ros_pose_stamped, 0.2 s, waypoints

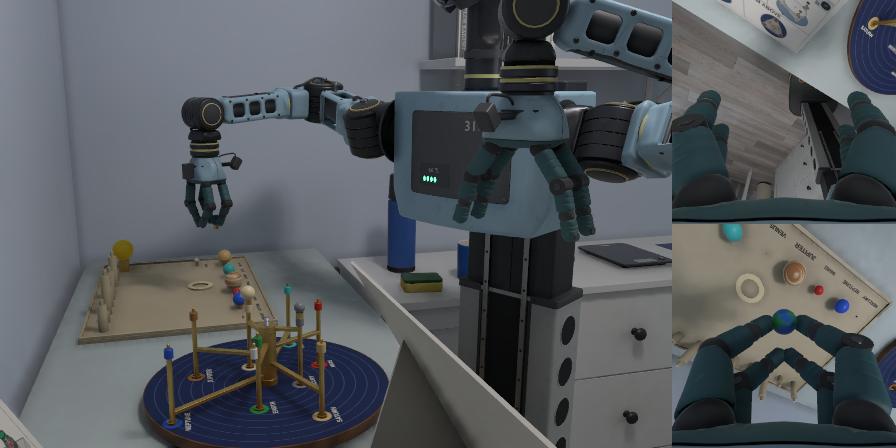R 262 -524 176, -1 -1 -100, -4 100 -1, 16, tips 19 -16 131, 19 16 131, -19 6 130, -19 -5 130. L 371 262 307, 0 0 -100, 0 -100 0, 112, tips 19 66 131, 19 -66 131, -19 -66 131, -19 66 131. Base. Camera 1007 615 448, -69 -70 -21, -71 70 0
right_pose: {position: {x: 0.2625, y: -0.5236, z: 0.1761}, orientation: {x: 0.018, y: -1.000, z: 0.004, w: 0.004}}
right_gripper: {position: 0.0158}
right_thumb: {thumb_x: 0.0186, thumb_y: -0.0156, thumb_z: 0.1305}
right_index: {index_x: 0.0186, index_y: 0.0164, index_z: 0.1307}
right_middle: {middle_x: -0.0186, middle_y: 0.0056, middle_z: 0.1303}
right_ring: {ring_x: -0.0186, ring_y: -0.0053, ring_z: 0.1305}
left_pose: {position: {x: 0.3713, y: 0.2617, z: 0.3070}, orientation: {x: -1.000, y: 0.000, z: 0.001, w: 0.001}}
left_gripper: {position: 0.1117}
left_thumb: {thumb_x: 0.0186, thumb_y: 0.0661, thumb_z: 0.1310}
left_index: {index_x: 0.0186, index_y: -0.0661, index_z: 0.1311}
left_middle: {middle_x: -0.0186, middle_y: -0.0661, middle_z: 0.1311}
left_ring: {ring_x: -0.0186, ring_y: 0.0661, ring_z: 0.1310}
base: {forward: 0.0000, left: 0.0000, turn_left: 0.000}

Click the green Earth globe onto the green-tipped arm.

right_pose: {position: {x: 0.3122, y: -0.4529, z: 0.1756}, orientation: {x: 0.071, y: -0.998, z: 0.000, w: -0.001}}
right_gripper: {position: 0.0012}
right_thumb: {thumb_x: 0.0186, thumb_y: -0.0065, thumb_z: 0.1271}
right_index: {index_x: 0.0186, index_y: 0.0014, index_z: 0.1248}
right_middle: {middle_x: -0.0186, middle_y: -0.0077, middle_z: 0.1233}
right_ring: {ring_x: -0.0186, ring_y: 0.0090, ring_z: 0.1229}
left_pose: {position: {x: 0.3714, y: 0.2615, z: 0.3070}, orientation: {x: -1.000, y: 0.000, z: 0.001, w: 0.001}}
base: {forward: -0.0001, left: 0.0001, turn_left: 0.000}
